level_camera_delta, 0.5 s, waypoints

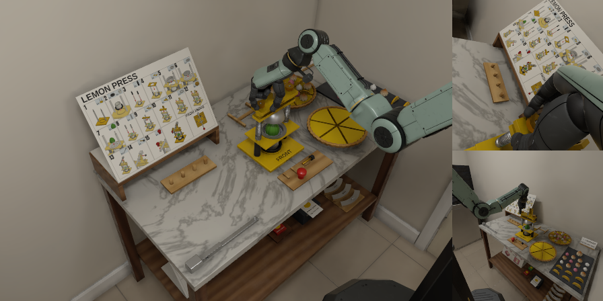R 118 854 1048, 0 100 1, -99 0 11, 17, tips 23 32 148, 20 83 150, 8 53 90, -13 48 79. Base. Camera 1116, -1 71 70, 100 1 0

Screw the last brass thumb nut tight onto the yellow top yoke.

R490500520500500500502t496499500i499499500m500500500r500500500 B500500500
